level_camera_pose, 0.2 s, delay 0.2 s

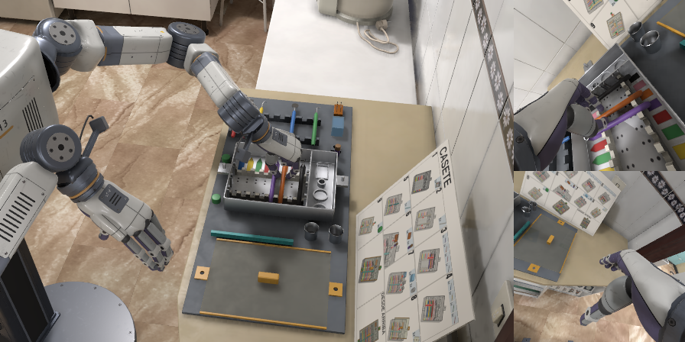R -190 810 637, 0 100 0, 94 0 -33, 96, tips 15 -12 123, 21 106 124, 4 106 125, -13 107 122, -28 104 102. L 83 1032 1029, 2 99 14, -100 1 9, 4, tips 15 -34 124, 16 -61 125, 7 -45 66, -10 -41 59, -22 -40 53. Base. Camera 1078, 1 71 71, 100 -2 0
R453702409500600500594500467096t500500500i500500500m500500500r500500500l500500500 L521758507502599514400501509004t500500500i500500500m500500500r500500500l500500500 B500500500

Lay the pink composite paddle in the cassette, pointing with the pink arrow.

L521758507502599514400501509005t500501500m500501507r500500504l501501505
